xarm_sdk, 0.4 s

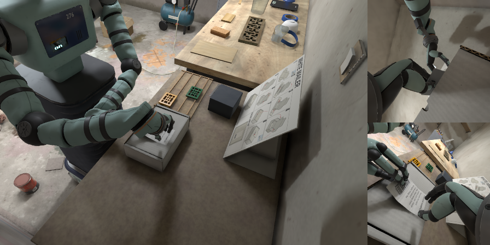R 565 -88 111, 0 3 -100, 3 100 3, 30, tips 13 18 104, 17 61 105, 3 61 105. L 484 -76 97, 86 38 -34, -37 1 -93, 0, tips 12 -34 104, 16 -42 105, 2 -42 105. Base. Camera 810 -451 665, -28 60 -75, 87 49 6
right.set_servo_cartesian([564.6, -87.7, 110.8, 178.2, 0.1, 178.6])
right.set_gripper_position(314)
right.move_thumb(13.0, 18.1, 104.0)
right.move_index(17.5, 60.6, 105.0)
right.move_middle(3.5, 60.5, 105.2)
left.set_servo_cartesian([484.3, -76.3, 97.1, -110.0, 8.8, -69.1])
left.set_gripper_position(0)
left.move_thumb(12.2, -34.1, 103.6)
left.move_index(16.4, -41.8, 105.2)
left.move_middle(2.4, -41.6, 105.4)
base.move(0.0, 0.0, 0.0)

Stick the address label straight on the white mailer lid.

right.set_servo_cartesian([563.2, -70.7, 84.8, 180.0, 0.1, 178.5])
right.set_gripper_position(320)
right.move_thumb(13.1, 17.9, 104.0)
right.move_index(17.5, 60.8, 105.0)
right.move_middle(3.5, 61.1, 104.7)
left.set_servo_cartesian([484.0, -76.5, 97.5, -110.4, 8.8, -69.2])
left.move_thumb(12.2, -50.1, 96.6)
left.move_index(16.0, -30.1, 100.0)
left.move_middle(3.6, -35.3, 101.6)
base.move(0.2, 0.0, 0.0)
